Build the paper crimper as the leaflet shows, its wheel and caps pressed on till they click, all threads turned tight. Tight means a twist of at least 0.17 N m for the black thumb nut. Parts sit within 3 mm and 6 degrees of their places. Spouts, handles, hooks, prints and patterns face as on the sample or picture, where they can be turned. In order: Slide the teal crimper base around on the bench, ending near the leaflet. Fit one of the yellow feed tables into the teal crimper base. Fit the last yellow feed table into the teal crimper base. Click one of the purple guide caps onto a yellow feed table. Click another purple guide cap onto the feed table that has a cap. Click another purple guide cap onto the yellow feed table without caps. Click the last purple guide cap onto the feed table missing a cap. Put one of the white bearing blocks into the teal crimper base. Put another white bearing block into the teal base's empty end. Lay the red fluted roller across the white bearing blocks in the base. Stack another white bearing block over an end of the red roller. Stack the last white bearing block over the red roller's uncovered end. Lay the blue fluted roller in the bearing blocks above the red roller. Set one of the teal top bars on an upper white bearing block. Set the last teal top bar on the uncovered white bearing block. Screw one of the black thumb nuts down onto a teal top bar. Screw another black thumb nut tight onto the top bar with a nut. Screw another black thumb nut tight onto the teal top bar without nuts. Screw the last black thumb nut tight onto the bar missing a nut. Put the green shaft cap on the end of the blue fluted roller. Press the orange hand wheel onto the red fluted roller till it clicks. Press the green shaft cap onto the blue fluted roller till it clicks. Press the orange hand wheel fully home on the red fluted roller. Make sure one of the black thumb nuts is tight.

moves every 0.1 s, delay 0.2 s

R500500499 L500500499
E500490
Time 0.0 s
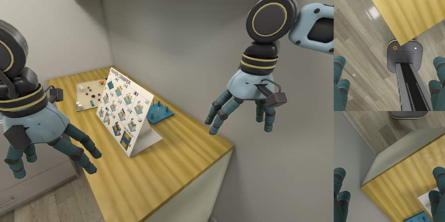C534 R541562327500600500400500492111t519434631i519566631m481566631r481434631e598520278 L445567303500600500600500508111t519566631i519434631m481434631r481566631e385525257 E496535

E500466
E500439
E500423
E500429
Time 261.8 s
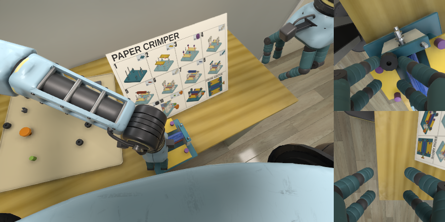C563 R566574320500600500455500589039t519472631i519528631m481528631r481472632e620545273 L493626278508600500500500600021t519518631i519481631m481482631r481519631e420540292 E487563

L501500493500539500500t500488495i500515494m500514494r500486494
L500500489500563500500
L498500488500574500500t500488496i500515495m500508497r500492497e504492500
L496499487500578499500i500516494e504491499
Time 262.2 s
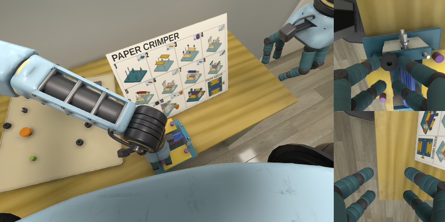C563 R566574320500600500455500589039t519472631i519528631m481528631r481472632e620545273 L493626279508600502477500597017t519516631i519483630m481491628r481509628e420540292 E487563

L494499488500580500500
L491500489500580500500t500489496i500515494m500504498
L489500492499581500500t500490497i500513496m500503499r500497499
L488499494499580500500t500492497i500511496m500501500r500499499
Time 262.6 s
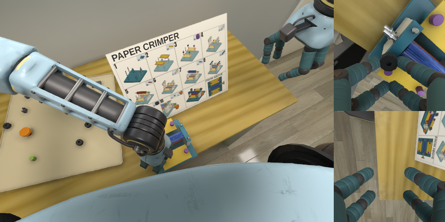C563 R566574320500600500455500589039t519472631i519528631m481528631r481472632e620545273 L492626275507600496554500584017t519516631i519483630m481494627r481506627e421537292 E487563

L487499496499580500500i500510497m500500501r500500499
L487500499500580500500t500493498i500509498m500499501r500501501e504494500
L487500502500581500500t500494498i500508498m500498501r500501501e504493500
L488500504500581500500r500501501e505492500
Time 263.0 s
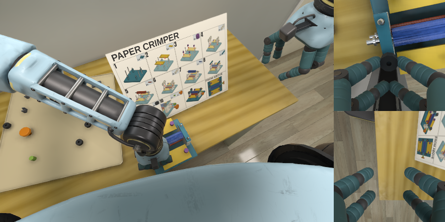C563 R566574320500600500455500589039t519472631i519528631m481528631r481472632e620545273 L489626273501600492599500515017t519516631i519483631m481493628r481507627e421536292 E487563

L489500506500580500500i500507498m500498501r500502501e503493500
L491500508500580500500t500495499i500505498m500497501r500503501e505493499
L493500510500580500500t499496499m500497501r500504501e504493499
L496500511500580500500i500504499m500497501e505493499
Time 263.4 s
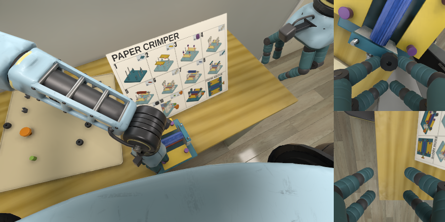C563 R566574320500600500455500589039t519472631i519528631m481528631r481472632e620545273 L485626274495600494576500435017t519516631i519482631m481491629r481508628e423534292 E487563

L498499511500576500500
L500500508500557500500t500494498i500506498m500500499r500499499
Lt500493498i500508498m500503499r500497499
L500500502500515500500i500508497m500504498r500496499
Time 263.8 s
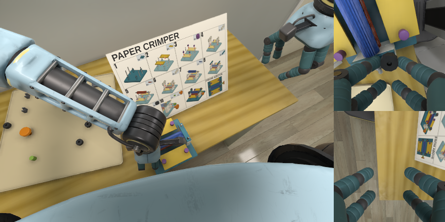C563 R566574320500600500455500589039t519472631i519528631m481528631r481472632e620545273 L484626278492600500502500400018t518517631i519482631m481488630r481512629e424532291 E487563

Lt500491497i500510496m500505498r500495498
Lt500492497i500509497m500503499r500497499
Li500508498m500501500r500499500
Lt500493498i500506498m500498501r500502501
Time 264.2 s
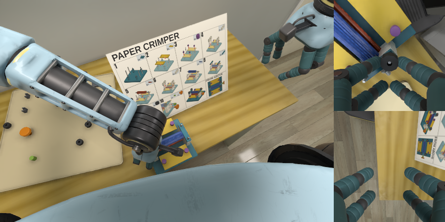C563 R566574320500600500455500589039t519472631i519528631m481528631r481472632e620545273 L484626279492600502472500404017t518517631i519483631m481491628r481508628e424531291 E487563

L499499499500499500500t500495499i500505499
L499499499500497500500t500498500i500502500m500499500r500500499
L499499498500492500500t500501500i500499500
L499499495500473500500t500503500i500497500m500498500r500502500
L499498491500452500500t500505499i500495499m500496500r500505500
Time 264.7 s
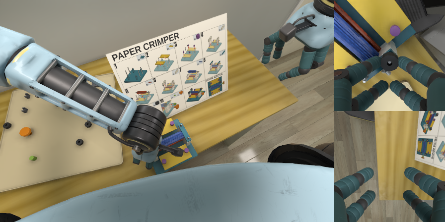C563 R566574320500600500455500589039t519472631i519528631m481528631r481472632e620545273 L484626279492600502472500404018t519517632i519483631m481491629r481508628e424531291 E487563

L500498489500435500500t500505499i500494499m500490501r500511502
L502499488500426500500t500503499i500497500m500490502r500511502
L504500488500423500500t500501500m500491502r500509503e497505501
L506500489500422500500t500499500r500506502
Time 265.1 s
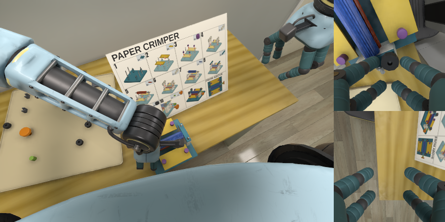C563 R566574320500600500455500589039t519472631i519528631m481528631r481472632e620545273 L484626277492600499511500401027t519522631i519478631m481487629r481512628e423532291 E487563

L508500491500422500500
L509500493500422500500
L510500495500422501500
L510500497500422500500e498503500
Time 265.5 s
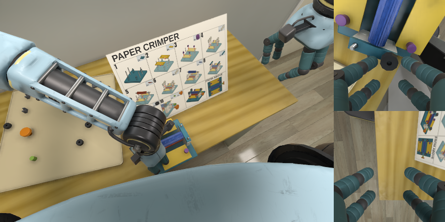C563 R566575320500600500455500589039t519472631i519528631m481528631r481472632e620545273 L486626274495600493581500441029t519523631i519477631m481479631r481521631e422535292 E487563

L511499500500421500500
L511499502500421500500
L510499505500421500500m500499500
L508500506500422500500t500495500i500504500m500504500r500495500
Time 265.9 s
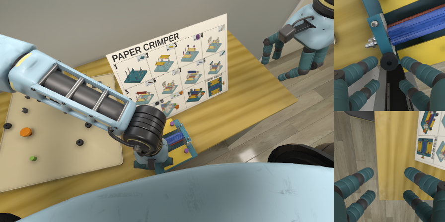C563 R566575320500600500455500589039t519472631i519528631m481528631r481472632e620545273 L489626273502600492598500520029t519523631i519477631m481478631r481522631e422536292 E487563

L506500508500422500500
L504501509500425500500t500495500i500504500e499504500
L502501507500443500500t500497500i500504500m500504500r500497500
L500501503500467500500i500502499m500502499r500498499
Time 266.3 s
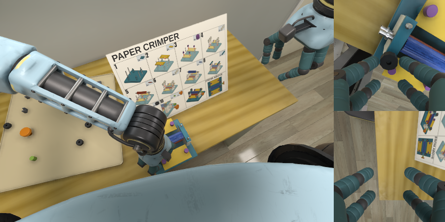C563 R566575320500600500455500589039t519472631i519528631m481528631r481472632e620545273 L492626276507600496551500586023t519519631i519480631m481481631r481519631e421538292 E487563

L499500498500506500500t500495498i500508497m500507498r500492497
L498500493500539500500t500491496i500514495m500512495r500487495
L496500490500563500500t500490496i500515495m500513495r500486495
L494500489500574500500t500490496i500516494m500510496e504494500
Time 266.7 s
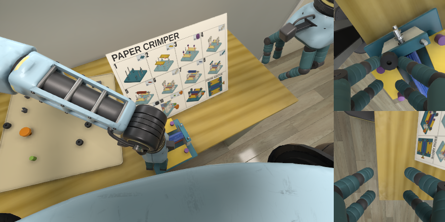C563 R566574320500600500455500589039t519472631i519528631m481528631r481472632e620545273 L493626278508600499509500600019t519517631i519482631m481485630r481515630e421538292 E487563

L491500490500578499500e504493499
L489500491500580499500t500490497
L488499494500580500500
L487499496500580500500
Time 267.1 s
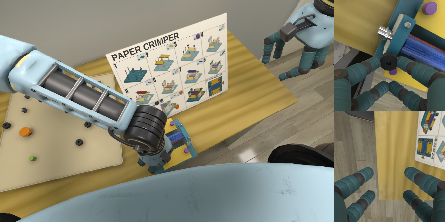C563 R566574320500600500455500589039t519472631i519528631m481528631r481472632e620545273 L491626275505600494571500570017t519516630i519483630m481493627r481506627e422536292 E487563

L487500499500580500500
L488500502500580500500
L488500504500580500500
L490500506500580500500e505492500
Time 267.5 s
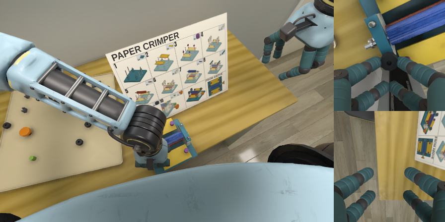C563 R566574320500600500455500589039t519472631i519528631m481528631r481472632e620545273 L488626273499600492600500493017t519516631i519483630m481493627r481506627e422535292 E487563

L491500508500580500500
L494499510500580500500
L496499511500580500500
L498499511500577500500
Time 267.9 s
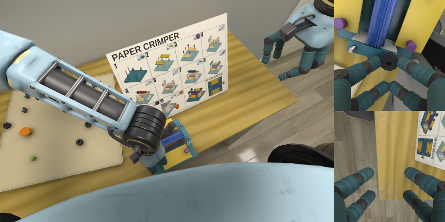C563 R566574320500600500455500589039t519472631i519528631m481528631r481472632e620545273 L485626275494600495560500420017t519516631i519483630m481493627r481506627e423533292 E487563

L500500508500557500500
hold
hold
L500499500500505500500
